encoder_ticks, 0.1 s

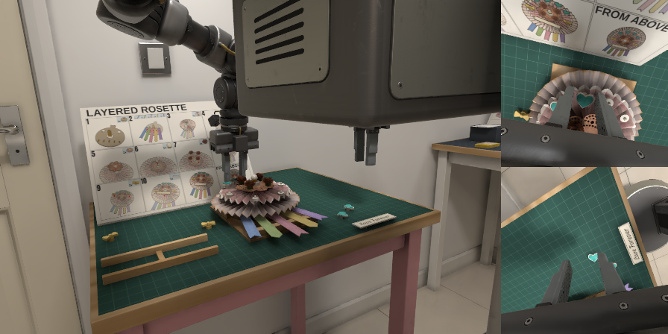R joints 101 37 -116 135 -70 -7 109, 379 -245 120, 0 0 -100, -97 24 0, 38. L joints 92 -1 -112 79 -68 0 -8, 550 17 78, 10 0 -99, 2 -100 0, 30. Torso joints 755. Base. Camera -167 301 279, 89 -41 -22, -43 -90 -5
3194,2465,734,3587,1247,1964,3289,38,3094,2037,779,2952,1272,2046,1961,30,755,0,0,2048

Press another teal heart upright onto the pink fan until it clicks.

3146,2424,728,3559,1257,1922,3306,38,3112,2071,798,3003,1254,2048,2029,30,756,0,0,2048
